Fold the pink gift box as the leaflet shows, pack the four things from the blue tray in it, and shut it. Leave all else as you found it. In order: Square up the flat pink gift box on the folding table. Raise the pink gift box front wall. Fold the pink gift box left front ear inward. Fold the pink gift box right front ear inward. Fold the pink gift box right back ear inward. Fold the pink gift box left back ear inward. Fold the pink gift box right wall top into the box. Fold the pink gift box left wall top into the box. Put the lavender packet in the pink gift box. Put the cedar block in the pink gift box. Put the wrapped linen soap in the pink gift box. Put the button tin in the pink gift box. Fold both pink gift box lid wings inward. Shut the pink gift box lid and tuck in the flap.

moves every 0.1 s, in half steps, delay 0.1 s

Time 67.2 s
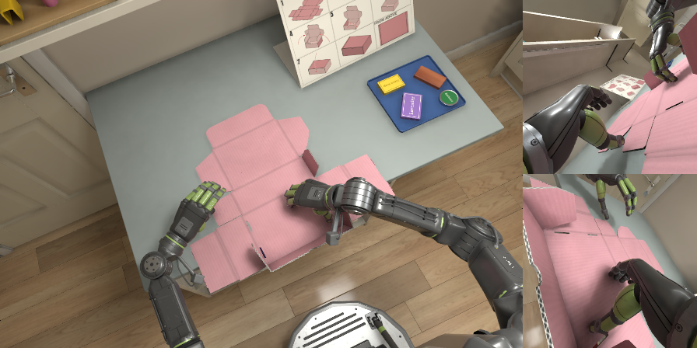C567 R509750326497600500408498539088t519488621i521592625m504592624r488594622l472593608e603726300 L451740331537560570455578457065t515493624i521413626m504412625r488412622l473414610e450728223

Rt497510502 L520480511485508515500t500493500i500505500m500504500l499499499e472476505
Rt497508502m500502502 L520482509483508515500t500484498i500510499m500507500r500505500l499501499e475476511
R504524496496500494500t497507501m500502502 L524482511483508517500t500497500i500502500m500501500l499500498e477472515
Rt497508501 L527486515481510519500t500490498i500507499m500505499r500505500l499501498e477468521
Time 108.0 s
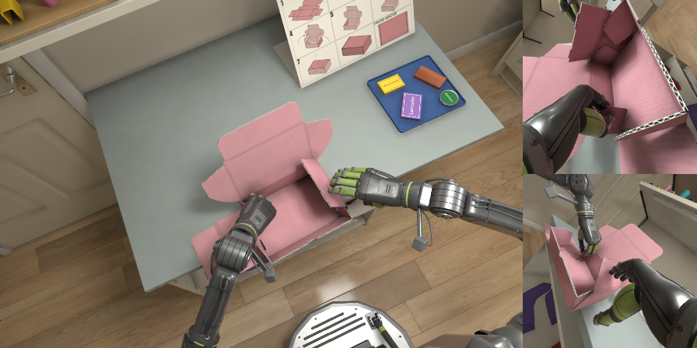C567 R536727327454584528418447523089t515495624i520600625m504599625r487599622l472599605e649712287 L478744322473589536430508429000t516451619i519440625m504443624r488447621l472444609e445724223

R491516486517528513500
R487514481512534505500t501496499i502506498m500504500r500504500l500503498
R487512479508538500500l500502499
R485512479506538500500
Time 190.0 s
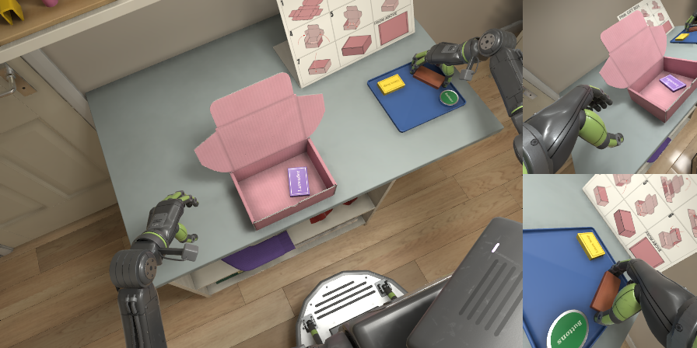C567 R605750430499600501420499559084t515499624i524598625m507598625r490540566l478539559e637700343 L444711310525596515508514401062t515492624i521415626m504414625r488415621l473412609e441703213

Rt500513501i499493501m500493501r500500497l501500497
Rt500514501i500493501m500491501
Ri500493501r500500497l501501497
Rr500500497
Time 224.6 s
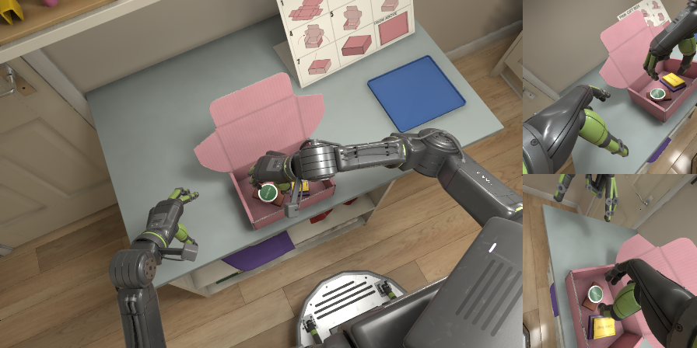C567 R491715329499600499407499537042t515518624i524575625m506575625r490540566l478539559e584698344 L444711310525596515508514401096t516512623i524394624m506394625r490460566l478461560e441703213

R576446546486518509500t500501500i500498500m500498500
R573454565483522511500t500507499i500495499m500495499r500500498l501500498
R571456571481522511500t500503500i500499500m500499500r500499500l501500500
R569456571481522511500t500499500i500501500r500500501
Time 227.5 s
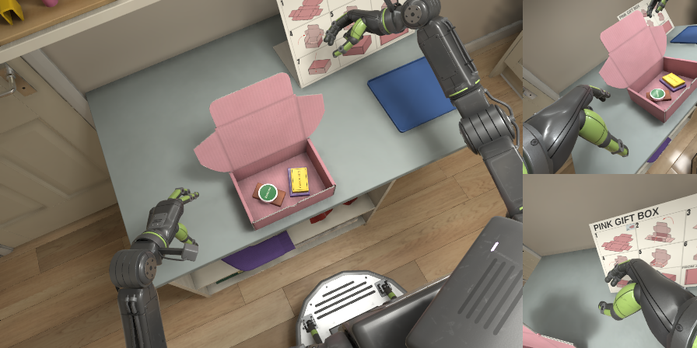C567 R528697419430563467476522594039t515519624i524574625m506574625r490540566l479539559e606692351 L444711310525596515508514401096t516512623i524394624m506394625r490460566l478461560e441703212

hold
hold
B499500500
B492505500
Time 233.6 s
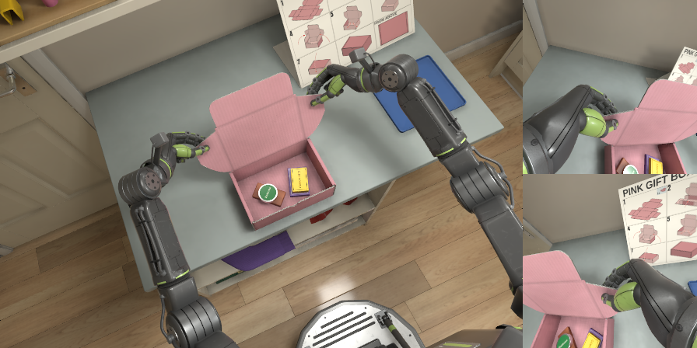C567 R515707386430563467476522594003t515537625i524556626m506554626r490540566l479539560e599697320 L447708356570563532557478421004t515463624i524442625m506445626r490460566l479461560e452697252

Rt500505500i500494500m500498500 Lt500496500i500505500m500505500
Rt501509496i499496498m500495497r500500499l500500499 Lt500501500i500505500m500500499
Rt502523490i497490495m499489493r500500497l500500497 Lt501491497i499504499m499505497
Rt504535481i496485491m498483489 Lt503476490i497509496m499512494r500499498l500500498
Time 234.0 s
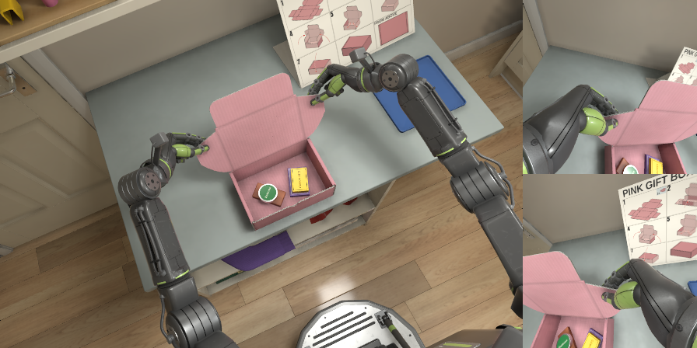C567 R515707386430563467476523594000t515540624i523553625m506553625r491540565l479539559e599697320 L447708356570563532557478421000t515462625i524447626m506447625r490460566l479461559e452697252

Rt505535481i496484492r500500497l501501497 Lt504464481i496515492m498517490r500500497
Rt505535481i496483492m498482489r500500497 Lt505464480i496516491m498518489r500500497l501500497
Rt505534481l501501498 Li497517491r500500497
Rr500500497l500500498 Lm497518489r500500497l501499498
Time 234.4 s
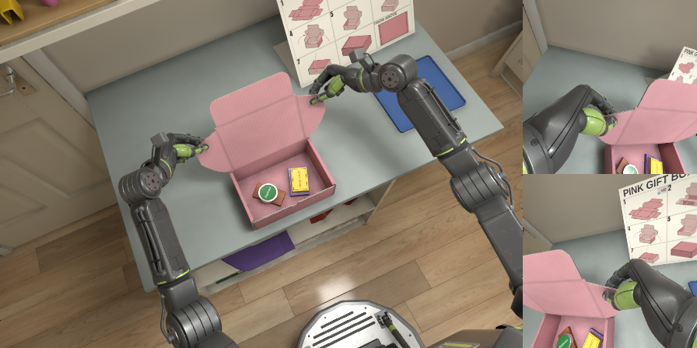C567 R514707386430563467476522594000t516541624i523553625m506552625r491540561l479540555e599697320 L447708356570563532557478421000t515459624i518447624m507448625r490460562l479461556e452697252

R502496498t504534481l500500498 Lr500500497l501499498
Rt503534481r499500497l500500498 Lt505465481i502518492r500500497l500500498
Ll500500498
Rr500501498l500501498 Lt504466481r500499498l500500498
L502498498
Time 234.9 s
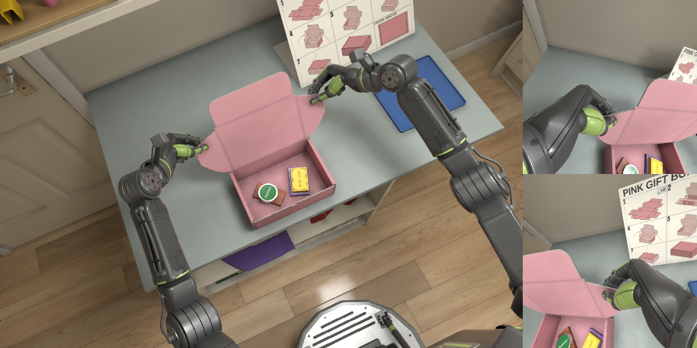C567 R514707386430563467476523594000t516541624i524553625m506552625r490540558l479540553e599697320 L447708356570563532557478421000t515459624i521447625m506448625r490460558l479460553e452697252

hold
R502496496502502502500r499501499l500501499 L502498496500498502500i498517492r499499499l500499499
R505494486504514500500 L509496488502486504500
R509492476506528496500 L515492479504472508500t502465481i496515493r500499499
R509492470508534496500i495484492r500502499 L519492473504468508500i492511494m498519489r500499499l500499499
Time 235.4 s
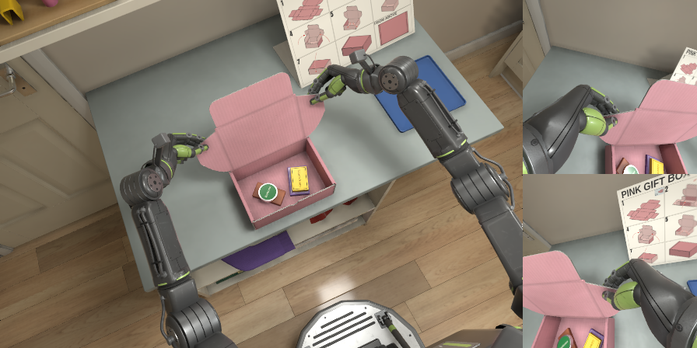C567 R515707385428564473483521596000t516541624i524552625m506553625r490541556l478542551e602701319 L448708355566564538563479425000t516459624i528449625m507447625r490458557l478459552e451701248

R507492468508534496500 L519494473504466508500
R505492470508534496500 L519496475502466508500t504466481i495515493
R503494470508534496500i492487494 L519498477502466508500
R501496468508534498500 L523500477504466506500t506467482m498522487r500499500
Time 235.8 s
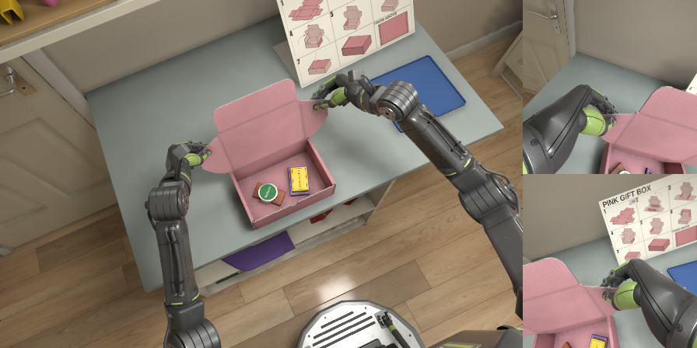C567 R517705380426567497509514599000t515541624i528551624m506554626r490543555l478542551e606707316 L451706350550567554581486442000t513458623i522447625m506446626r490458556l478458551e450708241

R500498466508534498500i493486493m498479487 L527502477504466506500
R496498464508534498500 L529504477504466506500i498516492m498523486
R494498464508534500500t507533482 L531504479504466506500e520520505
R490500461508532500500e472514491 L535506482504468504500i497514493m497524485
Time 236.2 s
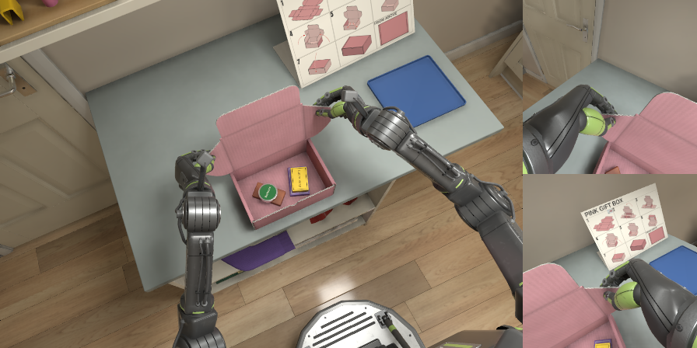C567 R518705374429567521535508593000t513542623i528551624m506555626r490543555l478542551e603712313 L454705346530567568593493465000t513458623i525448625m507445627r490457556l478458551e453713240

R486502461508530500500 L539506484506470504500i494512494
R484504459508526502500t507533482i491485492 L543508484506474504500
R482506457508524502500 L543512486506476504500t507468483i495515493
R480508459508522500500t507533482i491482491 L543514488506478502500i496517492m497522486
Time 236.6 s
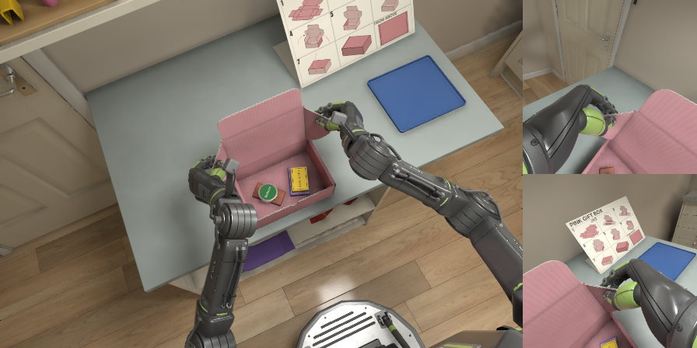C567 R518704368435564541555503584000t515541624i528552625m506553625r490543555l478542551e597715310 L459705342511564576599498486000t514458623i523446625m507446626r490457556l478458551e459718242

R478510463506520500500t506534481m498481489 L542516492504478500500
R478512463502520500500 L542516494502478500500t505467482m498520488
R478512467500518500500m498483490 L542514498500482500500t502466481i494516492m498519489
R481510477498510500500 L532510501500490500500
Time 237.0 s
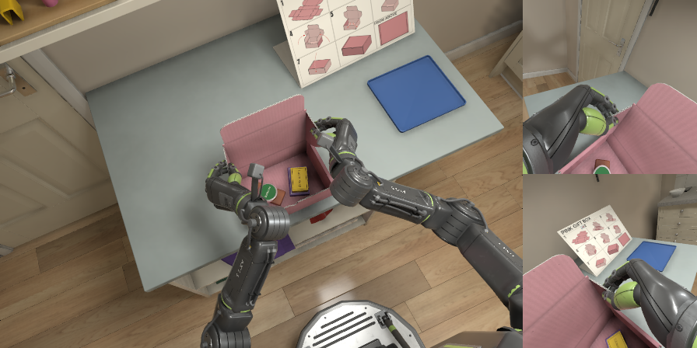C567 R515705361442561555569500573000t517540624i523554625m507552625r490543555l478542551e589717306 L466706339497561579600500504000t519460624i527446625m506449624r490457556l478458551e466721246

L518510503t500465481m499517490
Li499518491
hold
R488506491 L508508502
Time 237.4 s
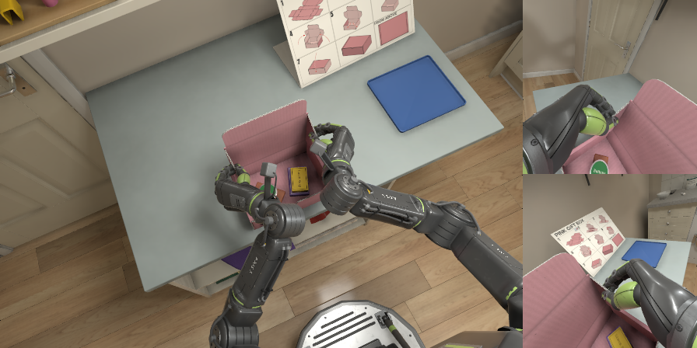C567 R515706360445560558572500569000t517540624i523554625m507552625r490543555l478542551e587717306 L468706339493561579600501508000t519460624i519447625m506449625r490457556l478458551e468721247

R495514484498494500500 L514516495t498465481i500518492
R501522474500494500500 L521526485502504498500
R503528470500496500500 L525530481502506500500e499518474
R505530470500496500500t503535481 L529528483502506500500t493465480i494515493
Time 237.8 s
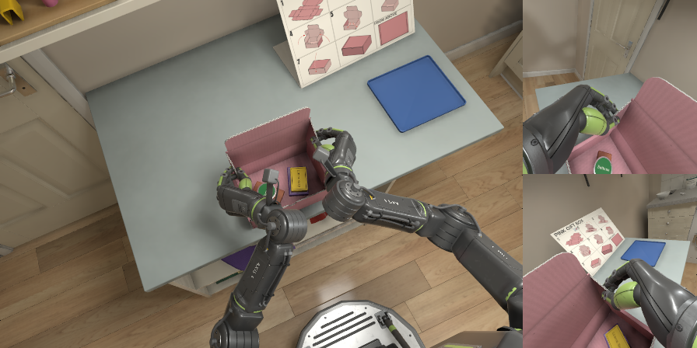C567 R516708356444559559572499569000t517540624i523554625m507552625r490543555l478542551e590720304 L469710335492560580600501508000t522460624i527446625m506450624r490457556l478458551e468723243

R503532474500494500500e521516489 L527528485502506500500m499514491
R503536476500494500500 L525532485502506500500
R503536478500496500500 L519534483502506500500t493466481i496518492m499516491
R503538478500496500500 L517536483502506500500
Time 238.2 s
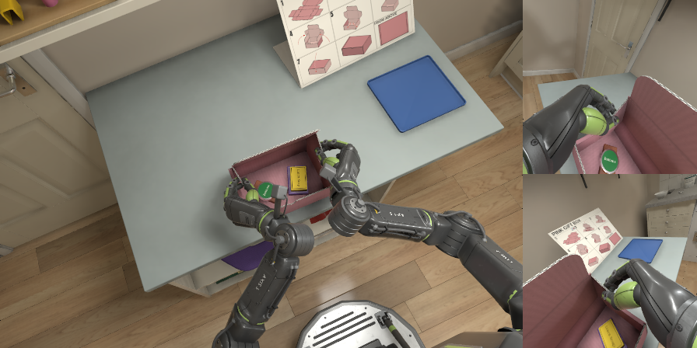C567 R519713351443556560572498569000t517540624i523554625m507552625r490543555l478542551e594724301 L472715331492557582600503508000t520459624i526444625m506449625r490457556l478458551e468727238

R503538480502496498500 L517534485502506500500t493466481i495517493
R503538480 L519532487504506500500i492514494m499514491
R503540482500494500500 L517534489502506502500e497512472
R503542484500494500500t501535481i496481491 L513536489502504502500t492465481i493517493m499515490e495510474
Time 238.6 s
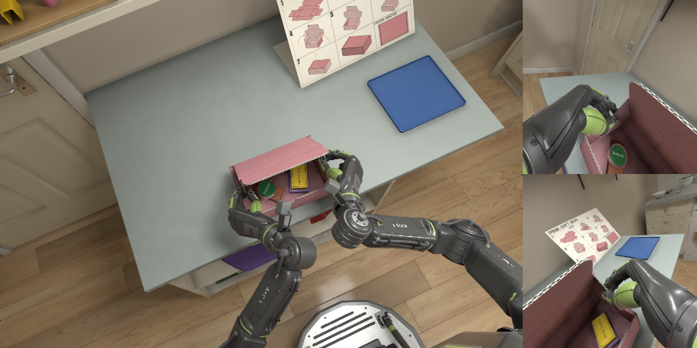C567 R521720348443553562572497569000t518540624i523554625m507552625r490543555l478542551e599728298 L474721328492554584600503507000t518459624i525445625m505449625r490457556l478458551e468731231

R503542486502496500500 L511538488502504502500e497510472
R501538488 L508534490502504502500t494466481i496519491m499517489
R498522492i493483492m498485491 L506522492t495467481i498521490
R496510496498496498500 L504510496
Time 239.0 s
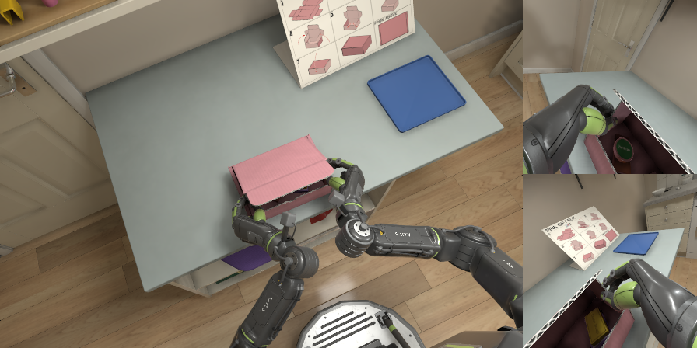C567 R522726346442551563572496569000t518539624i525553625m506551625r490543555l478542551e602731295 L474727326492552585600505507000t517459624i522445625m506448626r490457556l478458551e468733226

Lt494466481i498519491
R498506498
Rt501535480i501482491
L506500500i500519491
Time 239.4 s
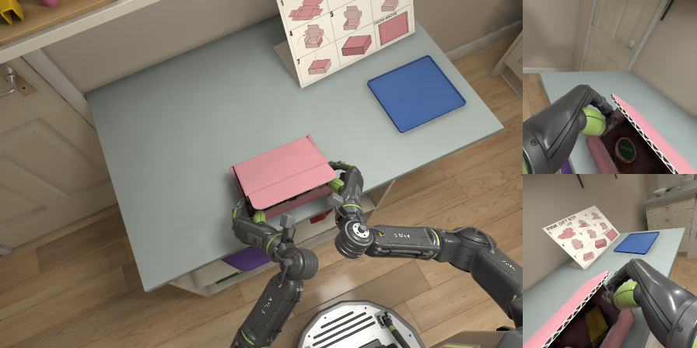C567 R521726346442551563571496570000t517540624i519553625m505550624r490543555l478542551e602731295 L474728325492552585600505506000t515460624i518446625m506448626r490457556l478458551e468733226

Rt500535480
hold
Rt498535481 Li497516493
hold
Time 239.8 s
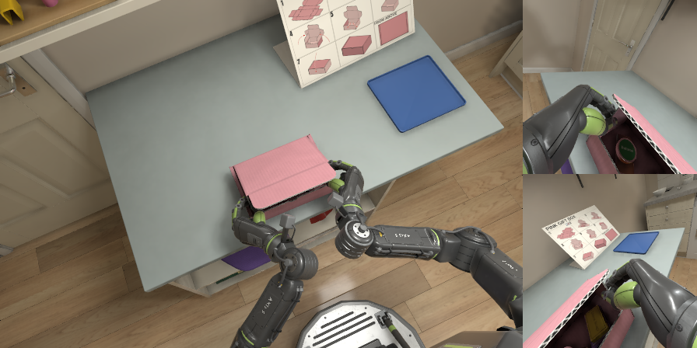C567 R522727346442552563572496570000t518540624i522554625m505550624r490543555l478542551e602731295 L474728325492552585600505507000t516460624i523446625m507448626r490457556l478458551e468733226

R498500500 L506496502
R498490504 L504486508498504498500
R498478508496498498500t497535481i498482492e489486518 L501476514496504498500
R497472512494500498500 L501470516496504498500
R497470512494500498500 L499468516496504498500
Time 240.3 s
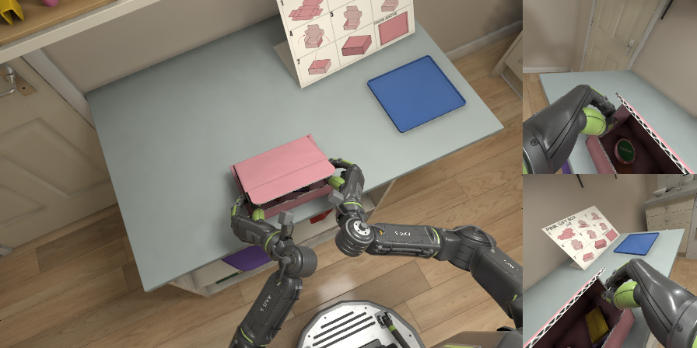C567 R522724347443553562572496569000t518540624i520554625m505550624r490543555l478542551e601729297 L474725327493554584600504506000t516460624i523446625m507448626r490457556l478458551e467731229

R498470510496500498500t496535481i500481491m500486492 L497468514496504498500t494465481
R498470510496500500500t498527487i501484493m500489494 L497468512t498474488i498512495m498513493
R498480506t498510496i500495498m500496498 L500480506498504500500t497490497i499504499m499505498
Rt499499500i498501500m498501500 L502492502t500501500i500499500m500499500
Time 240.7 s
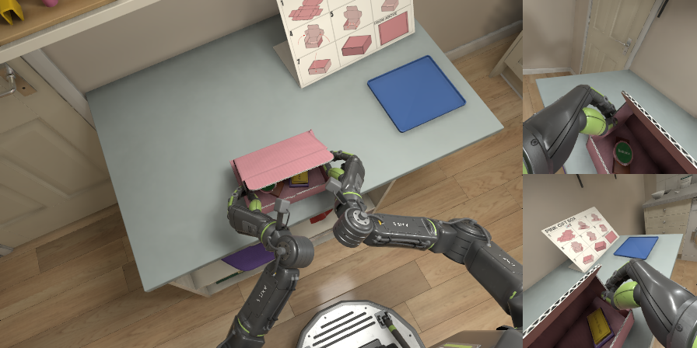C567 R522718350444556562573497568000t520539624i523553625m507550625r490543555l478542551e598727299 L473719330495556583600503504000t517461625i524446625m508448626r490457556l478458551e467729233

R498498498500498500500t498498500i496503500m497503500 Lt499503500i500497500m499497500
R500498498t499496500i498504500m499505500 Lt499505500i500495500m500495500
Rt498487499i500514499m500517500r500498504l500498504 Lt499514499i500485499m500483499r500502503l500502504
Rt498489500i502515499m501518500r500499503l500499503 L502498498t499511500i500485499m499482499r500501503l500501503
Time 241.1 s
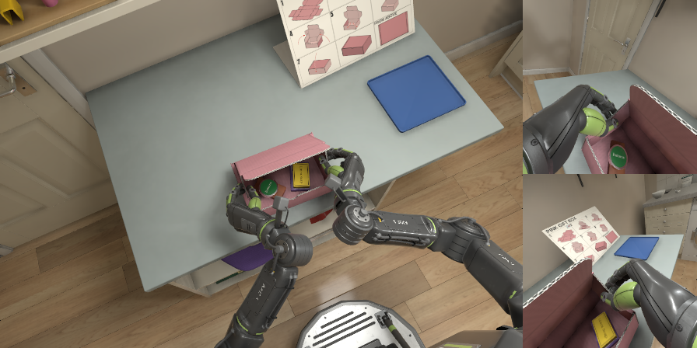C567 R521718350444556561572498569006t518536624i519559626m504555624r490543556l478542551e598727299 L473719330496556583600503503008t516465625i524441626m507443626r490457556l478458551e467729233

Ri503509500r500498506l501498505 Li500493500m499490500r500502506l501502505
Rt499498501i503501501m501502501r500499504l500500503 Li500501500m499499500r500500504l501500503
Rt499499500i502497501l500500503 Lm500503500r500500504l500500503
Rr500500502l500500502 Li500502500m500502500r500500502l500500502
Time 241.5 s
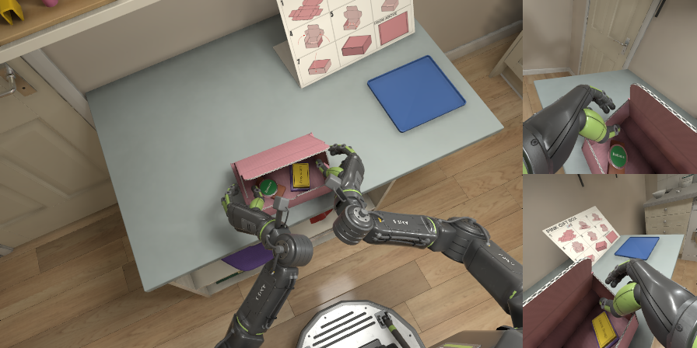C567 R521718350444556561572498569029t516526625i522570626m506570625r490540562l478540556e598727299 L473719330496556583600503503029t515475625i524431625m506430625r490459562l479460556e467729233

R502498498i501499500r500500502 Lr500500502
R504496494t499494500i501505500m501505500r500500502 L500494494t500505499i500495500m500495500l500500501
R517482481t500493500i500507500m501507500r500500502l501500501 L501482476r500501501l500500501e488496493
R532466467t500495500i500505500m500504500r500500502 L502472458502500500500t500504500r500501501e481496483
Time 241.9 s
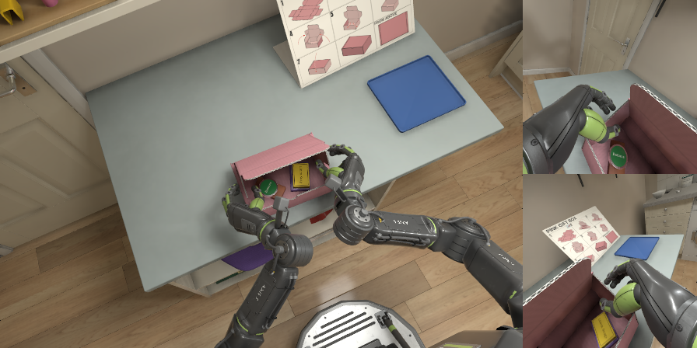C567 R522717349444556561572498569033t515523624i524571626m506571626r490540564l478540558e598727299 L473718329496556582600503503033t515477624i524429625m506429625r490459565l478460558e466729233

R537452472500492494500t500488500i500512500m500512500 L498474456508508498500r500501501
R535448488501482486500m500510500l500499501e531474529 L490484463512516499500
R526448509501476480500 L481500483516524497500r500500501l501501501
R521452527501474476500 L476514501518528497500
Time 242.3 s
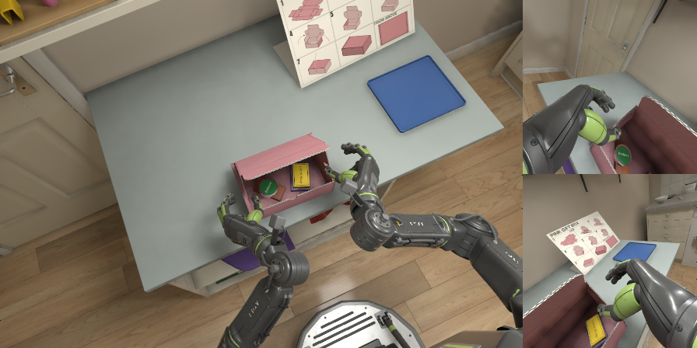C567 R529708345443560556566492575057t515511625i524583626m506583626r490540566l479539559e604722304 L472714321503551586600502495038t515480625i524427625m506427625r490460566l478460559e459729221

R516454533501472476500 L474520507520530497500
R515452531501470476500 L476520507522530497500
R511452529501470476500 L478518507522528495500
R507452530501470476500 L480518509520528495500
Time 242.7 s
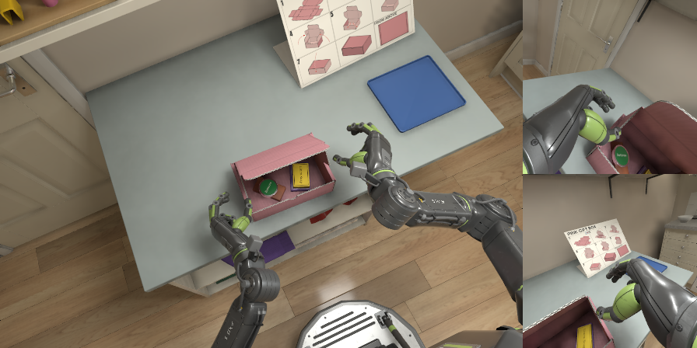C567 R532698351444570545546481587060t515509624i524584626m507584626r490540566l478539560e611714312 L467718323524537590596501474038t515480625i524427625m506427625r490460566l479461560e452726206

R499452532499470476500e514446533 L481520511520530497500e480480461
R488450533499470476500e504442534 L485520513522530497500e487486471
R476448535501472476500 L489520514522530497500
R466448534501472476500 L493520516520530495500
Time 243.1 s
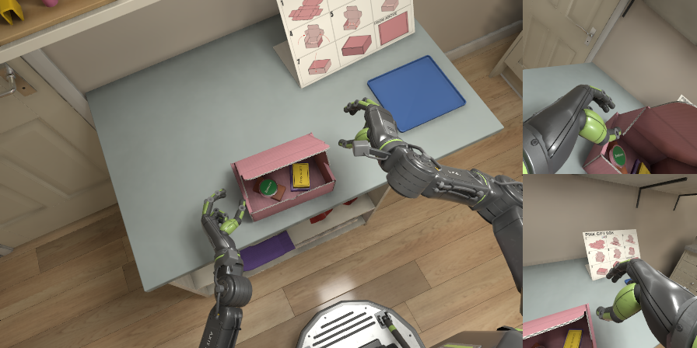C567 R530689358449580533521475594060t515509624i524584626m507584626r490540566l478539560e611702318 L464722326544522587588504454038t515480625i524427625m506427625r490460566l479461560e449723199

R458448534501470476500 L495520516520530495500
R454446532501470478500 L495518518520528497500
R447450530501470478500 L495518518520528497500
R437458521501472476500 L495516516520528497500
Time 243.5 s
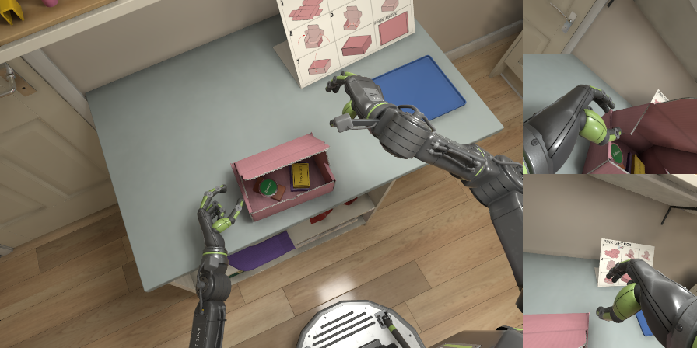C567 R521678365458588523495472596060t515509624i524584626m507584626r490540566l478539560e602688323 L463727330563509577577510437038t515480625i524427625m506427625r490460566l479461560e452725203

R420476502503474480500 L498508508514518497500
R403496481503478484500 L502502500
R399510467503484486500
R400516459503486488500e425478482
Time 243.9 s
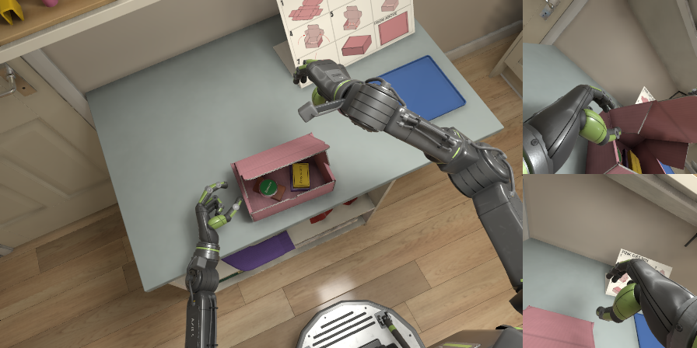C567 R503675365469593517473474593060t515509624i524584626m507584626r490540566l478539560e586680323 L462729331571501570570514430038t515480625i524427625m506427625r490460566l479461560e453726206

R402520459500488490500
R410520464500488492500
R445512475
R484504489500498498500
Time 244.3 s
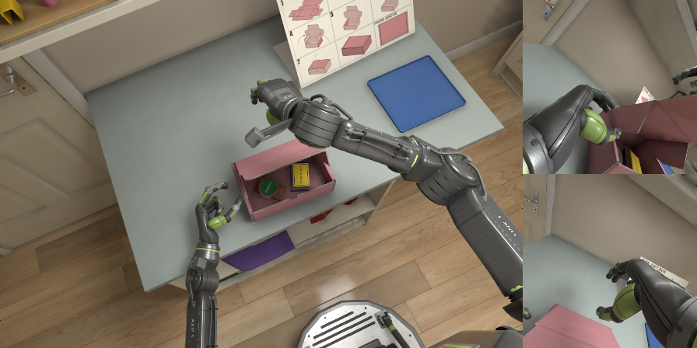C567 R482680356475596515463476590060t515509624i524584626m507584626r490540566l479539560e572676318 L462729331571501571570514430038t515480625i524427625m506427625r490460566l479461560e453726206

R504498500
hold
hold
R505508480498500500500 L516502505500502500500
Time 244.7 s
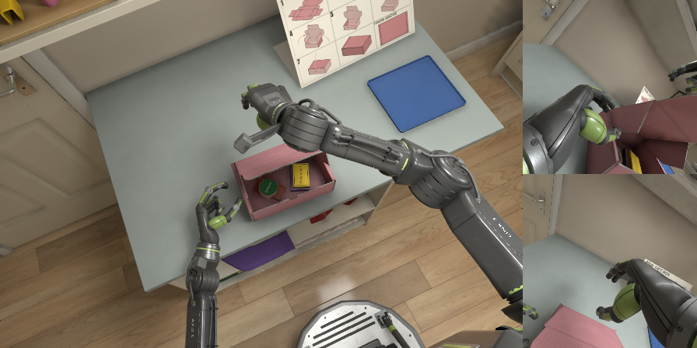C567 R482680356475596515463476590060t515509624i524584626m507584626r490540566l479539560e571676318 L463729331571501571570514430038t515480625i524427625m506427625r490460566l479461560e453726206

R510520464494500498500 L529506511
R514526461490502498500 L533504514500502502500
R514526461490502498500 L528500511
R512526461492502496500 L520502509
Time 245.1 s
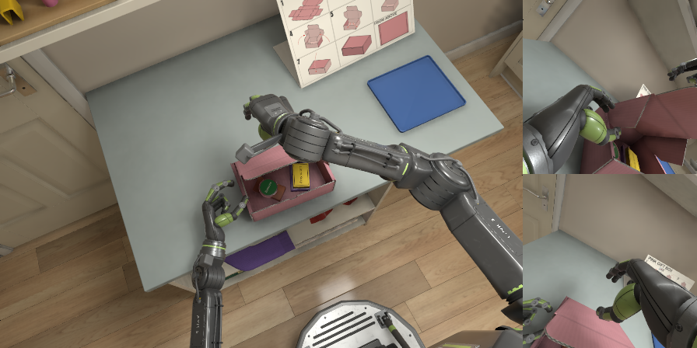C567 R483684349476597511463481591060t515509624i524584626m507584626r490540566l479539560e572681317 L468730334572502570569514429038t515480625i524427625m506427625r490460566l479461560e455728208

R510522462492502496500 L514508507
R507512476494500498500 L506512504
R505506488 L502512502
R509508488 L502512502
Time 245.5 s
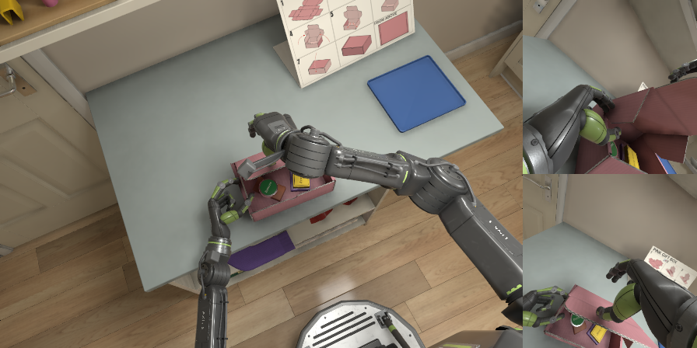C567 R485689343479597506463486592060t515509624i524584626m507584626r490540566l479539560e572683317 L470732335572502570569514429038t516480625i524427625m506427625r490460566l479461560e457729210

R511518480 L502514502
R513524477e510518500 L502512502t496499499
R511526474e512518501 Lt494499499
R511524474 Lt493499499
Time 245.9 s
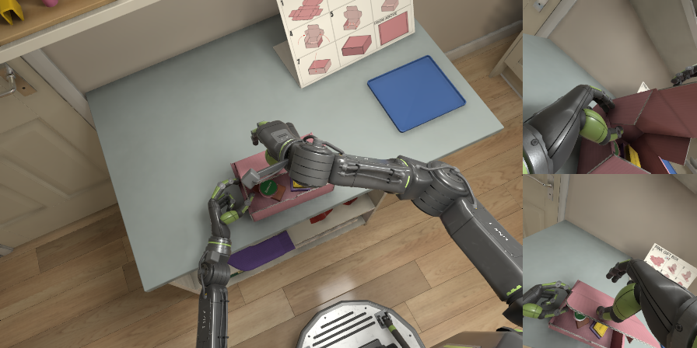C567 R486693339479597506463486592059t515510624i524584626m507584626r490540566l479539560e575687317 L469733335572501569569514429038t520480624i524427625m507427625r490460566l479461560e457729211

R511524476t500498500 Lt492499500m499500501
R511528478504500500500 Lt491499500
R509534478506500502500t499495500 Lt495495499i500502500m499502500r500500499
R509536480510500504500t499494500 Lt497489498i499504500m499504499r500500497l500500498
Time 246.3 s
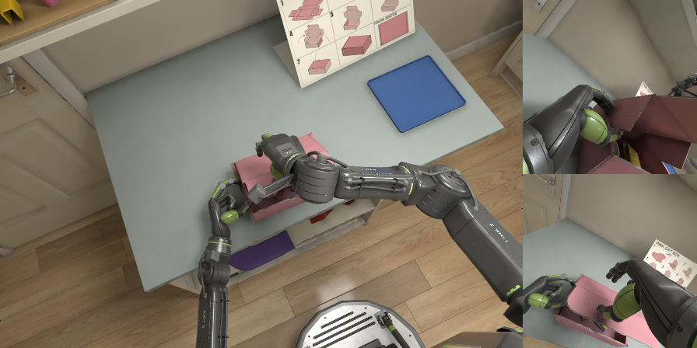C567 R488698334478597508463484592056t516513624i524584626m507584626r490540566l479539560e577692316 L470733335572502569568514429040t518481625i524427625m507427625r490460566l479461560e457729211

R507540486514500505500t499493500 Lt497488498l501500497
R504542492520500507500t499491500 Lt497492498m500503499r500500497
R502542498524500509500t499490500 Lt497494499i500499500m500502500r500500497l501500497
R502540506528500509500t499491500 Lt497496499i501498500m499501500r500500497
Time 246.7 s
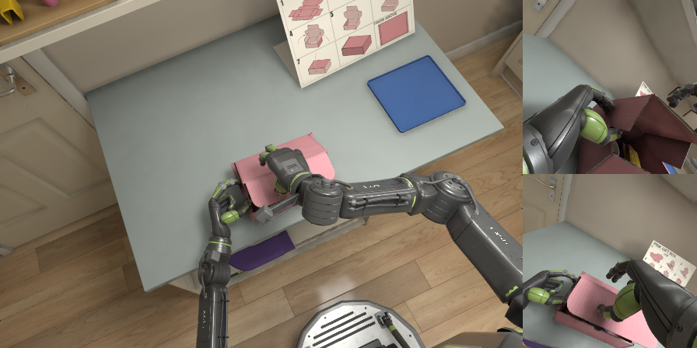C567 R489705332473594519465472589058t515511624i524584626m507584626r490540566l479539560e581699315 L470733335572502569568514429036t519480624i523431625m507427625r490460563l479461557e457729211

R499534512528500509500 Lt496497500m499501500r500499498l500499499
R498522508520500507500 Lt496498500i500498500m499501500
R500510504 Lm499500500r499499501
Rt500501500 Lt496498499r499500502l500500501
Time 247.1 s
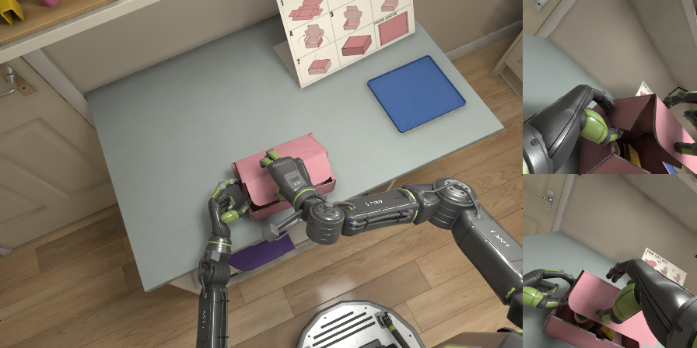C567 R488711334468589533467456584065t514504624i524584626m507584626r490540566l479539560e584703314 L470733335572502569568514429038t519481625i523428625m507427625r491459561l479460555e457729211

L502510500l500500502
Rt501503500 L502510500500502500500t496499499i500499500r500500502
L498510502500516500500
Rt501504501 L492510502500530500500t496497500i500501500m499501500
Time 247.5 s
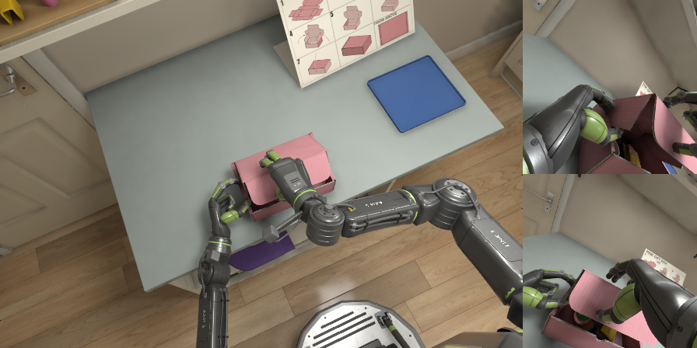C567 R488711334468589534467456584064t514505624i524584626m507584626r490540566l479539560e584703314 L470733335574501568567514427038t520480624i523427625m507426625r490459563l479460557e455727212

L488510501498536500500t496493499i500503500m499503500r500500499l500500499
R500502504500500498500t500504501 L488510501498538502500t496487498i500505499m499505499r500500497l500500498
R498512506503504488500t500504500e484486501 L488508501498538502500t497483497i500507499m499507499
R494520510503510478500t500504500 L490508502498536500500t498487497i500503499m499505499r500500497l501499498
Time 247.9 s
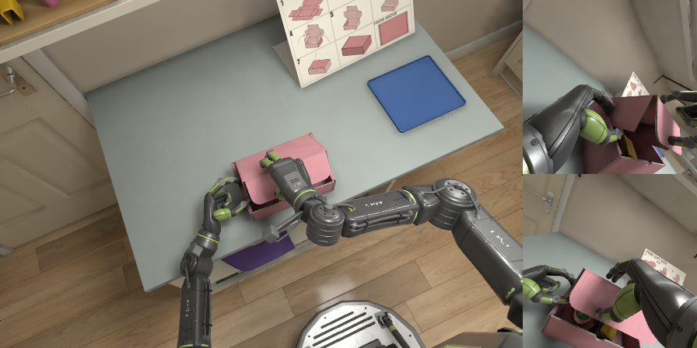C567 R488711334470589534466457584061t515508625i524584626m507584626r490540566l479539560e583702315 L468733335588501547546515412036t518480625i523430625m507427625r490459561l478460556e449719222

R493524512503510478500 L494508502498524500500t498493498i500501500r500499497l501499498
R495526512501508484500t500501500 Lt498498500l501499498
R498526510498504490500t500501499 Lt499510502i500495501m499498500r500501504l500501502
R500526510498502496500 Lt499510502r500501504l500501503
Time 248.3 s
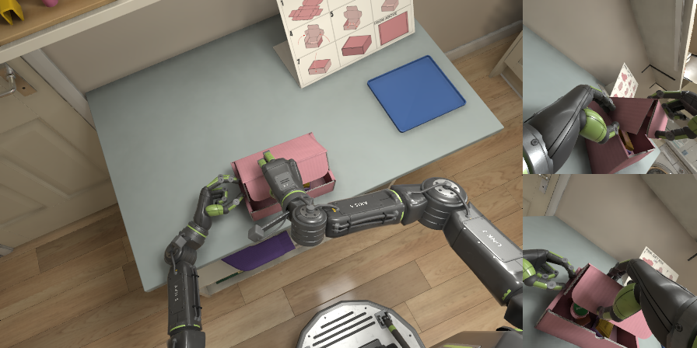C567 R487717336485592536466461585060t515509625i524584626m507584626r490540565l479539560e577700313 L467733335594501534534515407025t516470623i523432624m508428625r490459559l479459553e449716228

R500532508 Lt498510502m498498501
R500532504504500502500t501504500 L504506498t497508500i500498500m498501500r500500502l500500502
R502532500510500504500t502505500 Lm498503500r500500502
R504530496512500507500t502506500r500500502 Lt496505500r500500502l500500502
